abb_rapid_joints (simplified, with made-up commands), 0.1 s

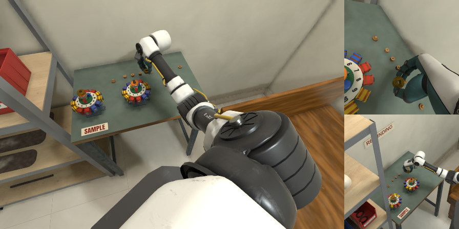R joints 35 26 75 27 -74 -7, 596 -420 906, -1 0 -100, 100 0 -1, 22, tips 15 27 124, 24 64 125, 7 64 125, -10 43 56, -22 41 51. Torso joints 367. Base. Head -45 55. Camera 54 -55 1456, 38 -40 -83, -71 -71 2
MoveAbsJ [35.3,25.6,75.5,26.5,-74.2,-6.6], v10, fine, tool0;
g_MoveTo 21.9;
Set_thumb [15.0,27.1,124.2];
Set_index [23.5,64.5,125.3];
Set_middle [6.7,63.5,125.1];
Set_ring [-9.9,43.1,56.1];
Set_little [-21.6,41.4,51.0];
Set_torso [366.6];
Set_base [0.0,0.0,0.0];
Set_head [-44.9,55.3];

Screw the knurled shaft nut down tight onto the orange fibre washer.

MoveAbsJ [35.3,25.7,75.8,26.6,-74.4,-6.5], v20, fine, tool0;
g_MoveTo 7.1;
Set_thumb [15.9,44.4,119.2];
Set_index [22.9,56.7,122.9];
Set_middle [6.3,54.2,121.1];
Set_ring [-10.1,42.6,55.7];
Set_little [-21.3,41.4,51.0];
Set_base [0.1,0.0,0.0];
